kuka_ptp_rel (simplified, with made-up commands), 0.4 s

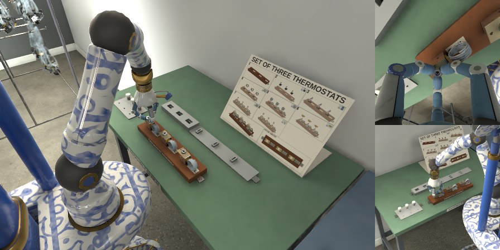R joints -14 26 40 115 -22 46 -144, 336 301 913, -1 1 -100, -86 -51 0, 15, tips 0 -15 133, 13 8 133, -14 8 133. Torso joints 512. Base. Camera 124 -490 1559, 34 68 -65, 89 -46 -2

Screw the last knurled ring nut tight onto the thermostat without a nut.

PTP_REL {A1 -7.28, A2 -2.29, A3 -9.11, A4 0.37, A5 5.59, A6 -1.79, A7 35.54}
GRIP(0.2)
SET_thumb({thumb_x 0.0, thumb_y 5.6, thumb_z -3.0})
SET_index({index_x -5.6, index_y -4.3, index_z -3.8})
SET_middle({middle_x 6.0, middle_y -5.0, middle_z -3.5})
